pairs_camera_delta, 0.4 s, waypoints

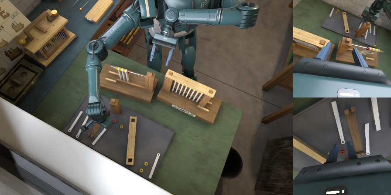R -213 141 1014, 1 41 91, -82 -52 25, 28. L 62 -177 948, -26 91 34, -95 -30 9, 68. Base. Camera 1907, 1 -38 -92

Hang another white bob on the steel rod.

R: position x=+2 y=-3 z=+6 rotation rx=+1.0 ry=-0.7 rz=+0.9 | L: position x=+0 y=+0 z=+0 rotation rx=+0.1 ry=+0.0 rz=+0.1 | base forward=+0 left=+0 turn_left=+0.0
